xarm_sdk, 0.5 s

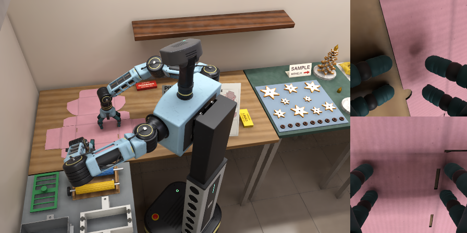R 497 66 22, 0 -1 -100, -67 -74 1, 79, tips 18 -48 131, 19 48 131, -19 48 131, -19 -48 131. L 439 273 5, 25 -36 -90, 55 -72 44, 30, tips 19 23 109, 19 -23 109, -19 -23 109, -19 23 109. Base. Camera -461 806 1351, 39 -56 -73, -80 -60 3
right.set_servo_cartesian([497.0, 66.0, 21.7, 179.7, -0.4, -42.2])
right.set_gripper_position(604)
right.move_thumb(18.2, -47.7, 131.4)
right.move_index(18.6, 47.8, 131.2)
right.move_middle(-18.6, 47.7, 131.1)
right.move_ring(-18.6, -47.8, 131.2)
left.set_servo_cartesian([439.3, 273.3, 4.6, 154.2, 0.9, 37.0])
left.set_gripper_position(227)
left.move_thumb(18.6, 22.9, 109.0)
left.move_index(18.6, -23.1, 108.8)
left.move_middle(-18.6, -23.4, 109.1)
left.move_ring(-18.6, 22.7, 108.9)
base.move(0.0, 0.0, 0.0)

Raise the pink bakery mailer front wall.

right.set_servo_cartesian([496.4, 65.4, 7.2, 179.7, -0.5, -42.3])
right.set_gripper_position(615)
right.move_thumb(18.2, -47.9, 131.4)
right.move_index(18.6, 48.2, 131.2)
right.move_middle(-18.6, 48.0, 131.1)
right.move_ring(-18.6, -48.0, 131.2)
left.set_servo_cartesian([448.1, 265.3, 3.5, 149.0, 0.8, 35.9])
left.set_gripper_position(226)
left.move_thumb(18.6, 23.1, 109.1)
left.move_index(18.6, -22.9, 108.6)
left.move_middle(-18.6, -23.7, 108.9)
left.move_ring(-18.6, 23.0, 108.7)
base.move(0.2, -0.1, 0.0)
